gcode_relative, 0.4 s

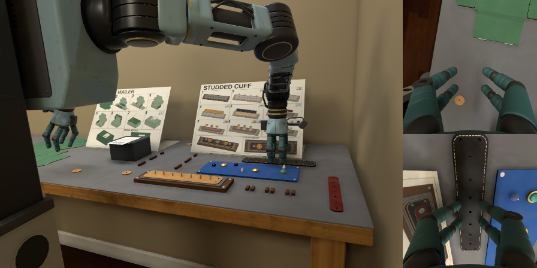R 526 -425 20, 0 1 -100, -100 6 0, 30, tips 19 -22 131, 19 24 131, -19 24 132, -19 -22 131. L 344 322 92, -4 34 -94, 99 12 0, 43, tips 19 30 131, 19 -30 131, -19 -30 131, -19 30 131. Base. Camera -368 -504 293, 91 35 -20, 35 -94 -6

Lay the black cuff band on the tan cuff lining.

T1 G91 G1 X-4.2 Y4.3 Z24.9 A0.0 B0.0 C0.0 S15.2
T2 G91 G1 X0.3 Y-0.2 Z0.6 A0.0 B0.0 C0.0 S43.7
